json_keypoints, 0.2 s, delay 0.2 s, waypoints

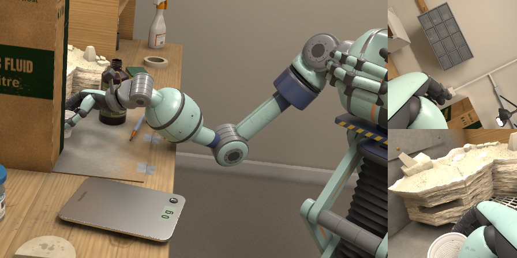R 571 -613 46, 72 -27 -64, -35 -94 0, 44, tips 15 16 124, 21 75 126, 4 75 126, -12 69 122. L 475 61 396, -20 -97 17, -98 20 4, 96, tips 15 12 123, 21 -106 124, 4 -106 125, -13 -107 122. Camera 1258 432 589, -69 -61 -39, -70 70 13
{"right": {"points": [485.1, -580.2, 123.0, 582.5, -582.5, 45.9, 559.7, -642.6, 45.7], "thumb": [15.3, 15.5, 124.2], "index": [21.0, 75.1, 125.7], "middle": [4.1, 74.7, 125.5], "ring": [-12.3, 69.4, 121.7]}, "left": {"points": [498.9, 177.2, 375.7, 418.6, 73.3, 398.5, 532.1, 49.5, 394.4], "thumb": [15.0, 12.0, 123.1], "index": [21.1, -105.6, 124.2], "middle": [4.0, -106.2, 125.3], "ring": [-12.6, -106.9, 121.5]}}

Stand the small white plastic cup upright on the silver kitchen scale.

{"right": {"points": [481.1, -578.4, 151.0, 575.4, -587.6, 73.4, 558.0, -633.4, 73.1], "thumb": [15.2, 19.8, 123.6], "index": [21.0, 72.0, 124.9], "middle": [4.1, 71.6, 124.6], "ring": [-12.3, 68.8, 121.7]}, "left": {"points": [498.9, 177.5, 376.2, 418.7, 73.6, 399.0, 532.2, 49.9, 395.0]}}
